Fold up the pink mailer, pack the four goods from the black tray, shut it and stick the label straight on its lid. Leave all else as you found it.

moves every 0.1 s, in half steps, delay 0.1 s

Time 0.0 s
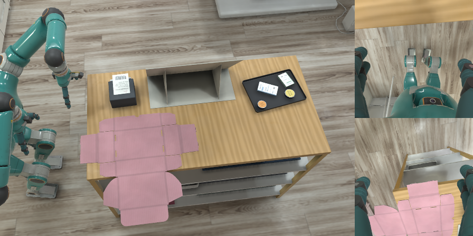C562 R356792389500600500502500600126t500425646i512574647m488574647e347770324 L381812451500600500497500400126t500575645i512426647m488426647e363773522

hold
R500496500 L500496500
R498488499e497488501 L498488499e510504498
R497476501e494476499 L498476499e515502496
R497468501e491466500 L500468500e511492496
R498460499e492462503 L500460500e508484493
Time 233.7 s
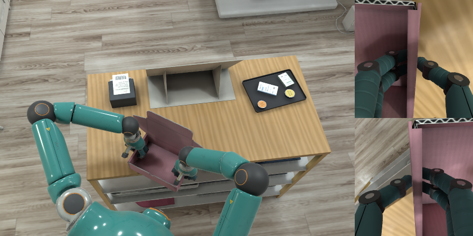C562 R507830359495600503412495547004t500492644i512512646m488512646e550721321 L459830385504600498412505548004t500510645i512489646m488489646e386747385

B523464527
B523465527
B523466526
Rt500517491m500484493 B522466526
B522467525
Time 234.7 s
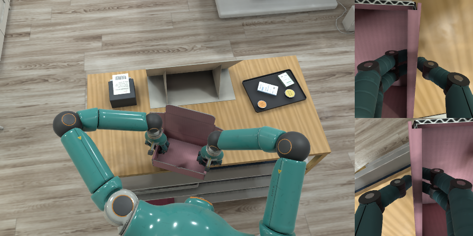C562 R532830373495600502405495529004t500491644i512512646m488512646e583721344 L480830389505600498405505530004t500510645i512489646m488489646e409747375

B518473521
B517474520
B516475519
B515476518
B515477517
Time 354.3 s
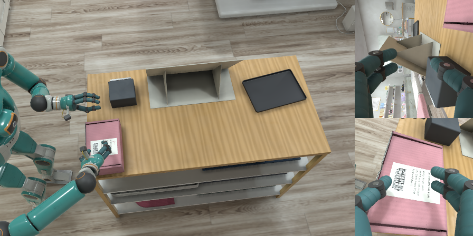C562 R417812381497559581592471525056t500460646i512532647m488533647e358774291 L413810434599514507486599499049t500534646i512468647m488468646e325848481

R508476405
R506478413
R506480424
R504486438
R502490451
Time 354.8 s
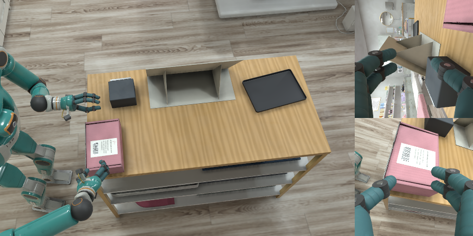C562 R419805357497559581592470525050t500466646i512533647m488533646e351770283 L413810433599514507486599499050t500534646i512467647m488467646e325848481

R503492469e494488495
R501496487
hold
hold
hold
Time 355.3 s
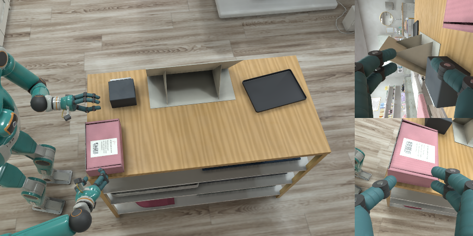C562 R420803350497559581592471525050t500466646i512533647m488533646e349768282 L413810433599514507486599499050t500534646i512467647m488467646e325848481

hold
L498500499
hold
hold
hold
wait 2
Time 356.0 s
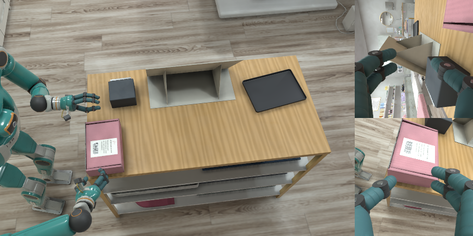C562 R420803350497559581592471525050t500466646i512533647m488533646e349768282 L412810433599514507486599499050t500534646i512467647m488467646e325848481

hold
hold
hold
hold
hold
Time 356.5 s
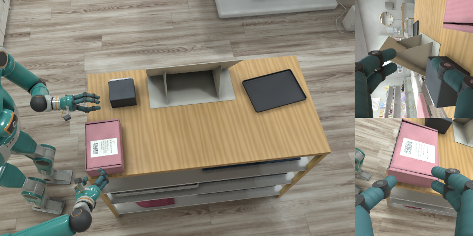C562 R420803350497559581592471525050t500466646i512533647m488533646e349768282 L412810433599514507486599499050t500534646i512467647m488467646e325848481

done
